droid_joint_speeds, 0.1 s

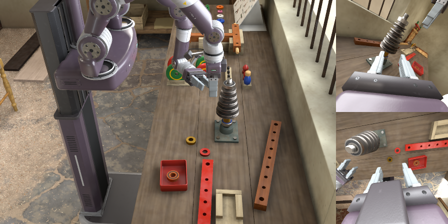R joints -2 23 28 90 1 38 -1, 467 -171 1094, 1 1 -100, 4 -100 -1, 57. L joints 10 65 57 66 -65 -90 -170, 442 52 954, 58 -82 -5, -77 -56 30, 42. Torso joints 863. Base. Camera 447 -1319 1869, -10 79 -61, 99 9 -5

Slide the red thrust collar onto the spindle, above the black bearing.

[0.26, 0.17, 0.28, 0.12, 0.00, -0.57, 0.00, 0.39, 0.00, 0.00, 0.00, 0.00, 0.00, 0.00, 0.00, 0.55, 0.000, 0.000, 0.000, 0.00]
